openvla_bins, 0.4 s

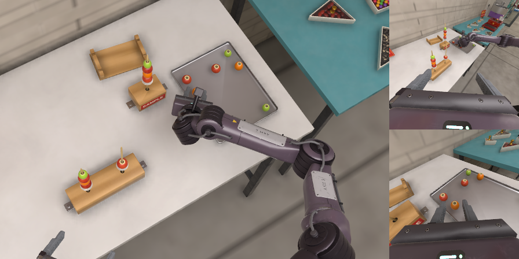R 4 -112 1691, 11 -54 83, 98 22 1, 39. L -237 257 1206, 30 -49 82, 93 34 -13, 110. Base. Camera 2405, 9 -37 -92

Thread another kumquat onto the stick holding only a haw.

128 125 148 128 128 128 91 128 128 128 128 128 128 255 128 128 128
